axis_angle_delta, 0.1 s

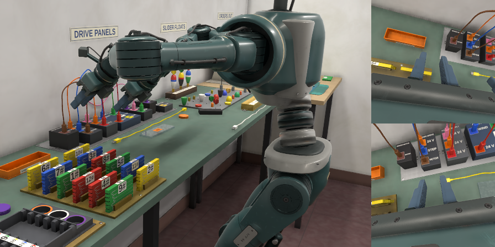R 504 90 945, 70 0 -72, 0 -100 1, 28. L 517 282 991, 70 0 -71, 0 -100 0, 28. Base. Camera -259 1229 1282, 40 -87 -28, -90 -43 4

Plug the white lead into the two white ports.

right position: 0.0 -0.1 0.0
left position: 0.0 0.0 0.0; rotation: -0.03 -0.79 -0.62 0.1
base: 0.1 -1.9 0.0
